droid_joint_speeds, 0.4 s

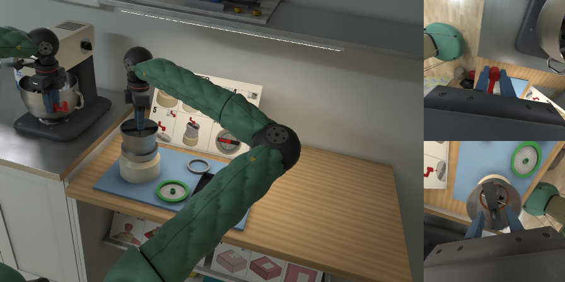R joints 120 44 -102 101 -68 94 -57, 756 -207 220, 0 1 -100, -93 -37 0, 46. L joints 134 28 -118 99 -53 82 -46, 735 61 255, 0 0 -100, 97 -25 0, 23. Torso joints 491. Camera -309 -424 872, 84 -2 -55, 4 -100 9

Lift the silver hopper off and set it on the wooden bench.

[-0.07, 0.02, -0.01, 0.05, -0.06, -0.06, 0.02, 0.58, 0.00, 0.00, 0.00, 0.00, 0.00, 0.00, 0.00, 1.00, 0.000]
